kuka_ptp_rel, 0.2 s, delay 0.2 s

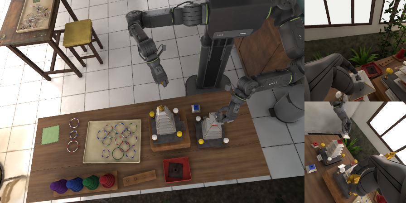R joints 126 107 -110 129 94 -71 -3, 372 -373 1172, 0 0 -100, 89 45 0, 18, tips 12 24 104, 19 54 105, 6 55 105, -9 36 47, -18 35 43. L joints 68 18 -76 97 37 -58 98, 554 -115 1106, 1 -65 -76, -100 -3 2, 12, tips 13 -22 104, 13 -55 105, 5 -37 52, -8 -36 47, -18 -35 43. Torso joints 844. Base. Camera 892 -304 2073, -41 -13 -90, -1 99 -14

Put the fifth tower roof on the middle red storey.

R: GRIP(2.9)
L: PTP_REL {A1 -1.44, A2 -0.35, A3 -0.54, A4 -1.31, A5 -1.56, A6 1.52, A7 0.13}
L: GRIP(0.0)
L: SET_thumb({thumb_x 0.3, thumb_y 3.8, thumb_z 0.4})
L: SET_index({index_x 0.3, index_y -2.3, index_z 0.3})
